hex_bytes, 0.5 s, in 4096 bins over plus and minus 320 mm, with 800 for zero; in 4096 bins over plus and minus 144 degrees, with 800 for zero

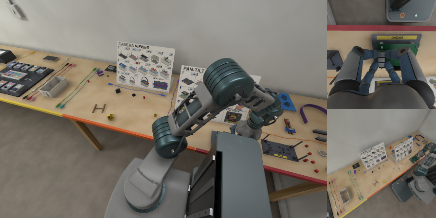R 385 666 338, -2 100 1, -50 -2 87, 27, tips 0 -23 156, 23 0 157, 0 23 157, -23 0 157. Base. Head -74 50. Camera 720, 0 77 64, 100 0 0

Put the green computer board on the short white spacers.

7FF7FE844800800800ECB800800800800800800800800800800800800800800800800800
